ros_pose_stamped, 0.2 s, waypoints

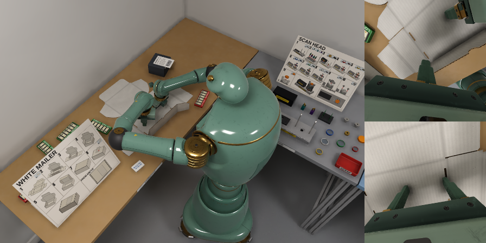R 530 -43 877, 21 0 -98, 0 -100 0, 86. L 470 125 954, 10 0 -99, -77 -63 -8, 0. Base. Camera -291 766 2301, 37 -46 -81, -78 -62 0
right_pose: {position: {x: 0.5301, y: -0.0430, z: 0.8765}, orientation: {x: -0.994, y: -0.001, z: -0.106, w: 0.000}}
right_gripper: {position: 0.0858}
left_pose: {position: {x: 0.4702, y: 0.1246, z: 0.9541}, orientation: {x: -0.903, y: 0.427, z: -0.046, w: 0.024}}
left_gripper: {position: 0.0000}
base: {forward: 0.0000, left: 0.0000, turn_left: 0.000}

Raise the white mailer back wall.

right_pose: {position: {x: 0.5293, y: -0.0440, z: 0.8681}, orientation: {x: -0.995, y: -0.004, z: -0.102, w: 0.000}}
left_pose: {position: {x: 0.4951, y: 0.1417, z: 0.9461}, orientation: {x: -0.935, y: 0.353, z: -0.036, w: 0.022}}
base: {forward: -0.0001, left: 0.0000, turn_left: 0.000}
